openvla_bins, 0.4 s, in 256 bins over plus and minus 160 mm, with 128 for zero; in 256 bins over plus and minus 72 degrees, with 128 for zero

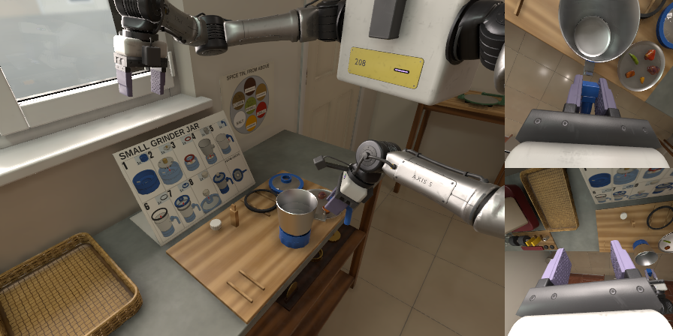R -247 -178 644, -14 90 42, 64 -25 73, 66. L 211 93 742, -39 68 62, 35 -51 79, 23. Base. Camera 645, -3 -85 -53

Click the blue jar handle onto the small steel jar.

128 128 128 128 128 128 177 119 131 134 128 128 130 3 128 128 128
